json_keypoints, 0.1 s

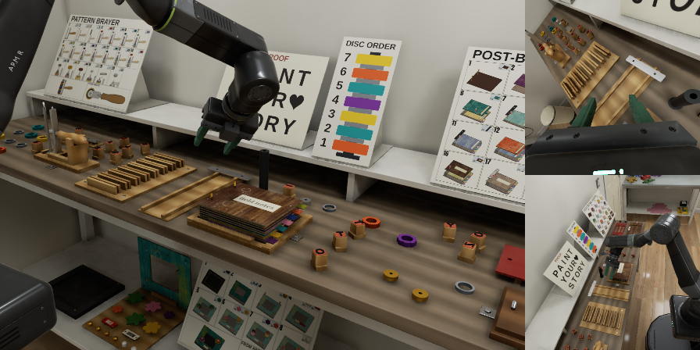R 595 -150 134, 25 62 -75, 65 -68 -35, 60. Base. Camera -243 -716 462, 82 43 -37, 47 -88 2
{"arm": {"points": [565.5, -224.7, 223.0, 569.2, -123.4, 147.4, 621.1, -177.3, 119.8]}, "base": [0.0, 0.0, 0.000]}

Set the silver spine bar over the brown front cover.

{"arm": {"points": [608.3, -192.8, 231.0, 594.5, -108.3, 138.0, 656.3, -155.4, 120.1]}, "base": [-0.1, 0.1, 0.000]}
